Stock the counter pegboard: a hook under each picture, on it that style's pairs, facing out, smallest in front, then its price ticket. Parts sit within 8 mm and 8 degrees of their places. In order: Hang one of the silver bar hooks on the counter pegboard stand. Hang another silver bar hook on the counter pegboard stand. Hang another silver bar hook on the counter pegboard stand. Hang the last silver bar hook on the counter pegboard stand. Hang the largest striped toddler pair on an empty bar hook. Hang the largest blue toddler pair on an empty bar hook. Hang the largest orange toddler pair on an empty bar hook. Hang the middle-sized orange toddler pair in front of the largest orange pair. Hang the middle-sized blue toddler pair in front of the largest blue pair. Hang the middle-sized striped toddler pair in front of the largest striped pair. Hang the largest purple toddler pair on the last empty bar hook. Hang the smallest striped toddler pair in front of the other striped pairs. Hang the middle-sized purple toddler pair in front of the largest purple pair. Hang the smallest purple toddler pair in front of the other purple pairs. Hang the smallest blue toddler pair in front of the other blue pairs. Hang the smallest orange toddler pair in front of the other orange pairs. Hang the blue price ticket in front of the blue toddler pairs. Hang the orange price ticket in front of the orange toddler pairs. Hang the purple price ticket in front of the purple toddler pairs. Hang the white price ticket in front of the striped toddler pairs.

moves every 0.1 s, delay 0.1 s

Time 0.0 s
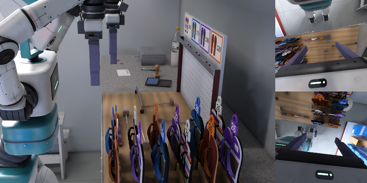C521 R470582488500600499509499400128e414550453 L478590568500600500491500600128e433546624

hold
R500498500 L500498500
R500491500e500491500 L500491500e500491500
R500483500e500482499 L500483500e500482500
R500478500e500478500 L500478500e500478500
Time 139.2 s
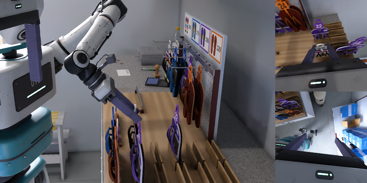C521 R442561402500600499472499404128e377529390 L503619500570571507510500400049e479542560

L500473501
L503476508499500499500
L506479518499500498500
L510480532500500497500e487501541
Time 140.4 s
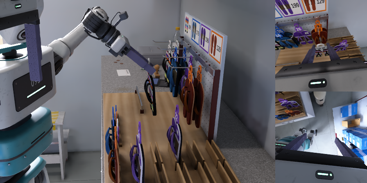C521 R442561402500600499472499404128e377529390 L516592544577564505509498400049e458558612

L503496554501498500500
L499501554502497501500
L496505554502497501500
L494508554502497502500
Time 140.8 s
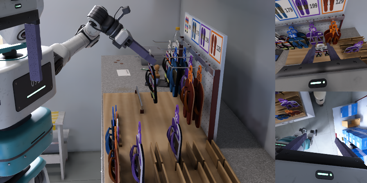C521 R442561402500600499472499404128e377529390 L517591568577564509512500401049e447580624

L492509555502497502500
L493509554502498502500e470538504
L494508554501498503500e471530502
L496506554e476526499
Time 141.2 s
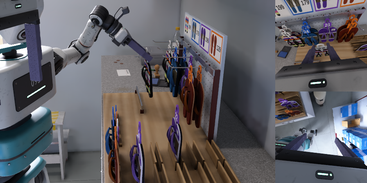C521 R442561402500600499472499404128e377529390 L514595592574566512514502401049e434600628

L498504553500500502500e477520499
L499502554500501502500e479512499
L499501554500501501500e486509498
L500500553500502501500e492507499
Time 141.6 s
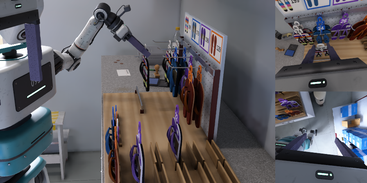C521 R442561402500600499472499404128e377529390 L514597616572569511514502401049e424609628

L502500552499502501500e498502500
L504500550499501501500e501496501
L506499547500501501500e507494501
L509500535500501501500e507491502
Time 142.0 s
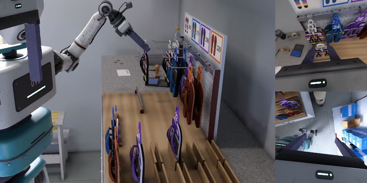C521 R442561402500600499472499404128e377529390 L515597639571570508511500401049e422610628

L511499522e507491502
L508499511
L504498503
hold
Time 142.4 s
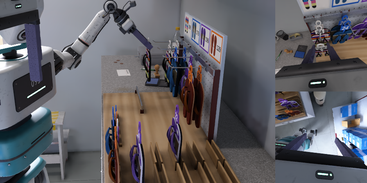C521 R442561402500600499472499404128e377529390 L518597648570571507510500401049e425607628

hold
hold
L505500500
L512501501
L520502502
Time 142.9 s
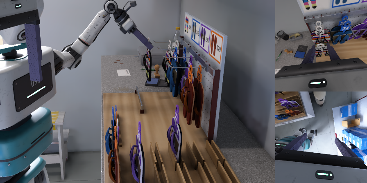C521 R442561402500600499472499404128e377529390 L519597648570571507510500401049e425607628

L526502503
L527504503
L524505503
L517505502
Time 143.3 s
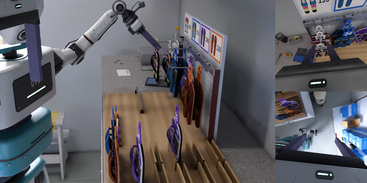C521 R442561402500600499472499404128e377529390 L530598649570571507510500401049e429602629

L509504501
L503503500
L500501500
hold
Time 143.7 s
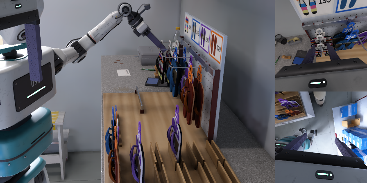C521 R442561402500600499472499404128e377529390 L535600650570571507510500401049e431600629

hold
L500500500500500500513
hold
hold
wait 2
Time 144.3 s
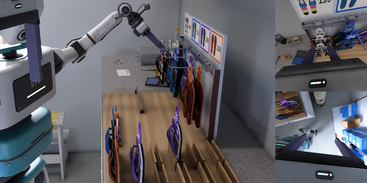C521 R442561402500600499472499404128e377529390 L535600650570571507510500401059e431600629

hold
hold
hold
L494494499
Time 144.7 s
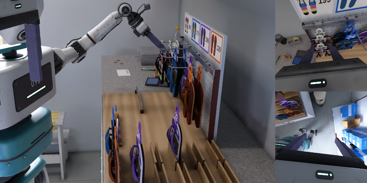C521 R442561402500600499472499404128e377529390 L535600650570571507510500401062e431600629

L487487498
L478479495
L471473490500500500506e503503499
L470474479500501501500
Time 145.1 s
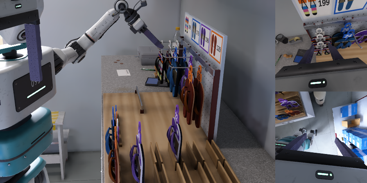C521 R442561402500600499472499404128e377528390 L527593648571570507510500401062e431601629

L472480468
L478489458
L485498451499500502500
L492506448499500502500
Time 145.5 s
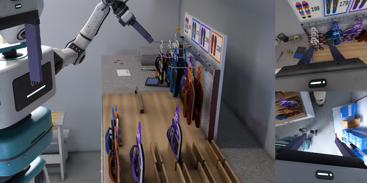C521 R442561402500600499472499404128e377528390 L517586636570571507510501400068e430602629

L497510448e503502499
L499513447499501502500
L500514447
L500514447
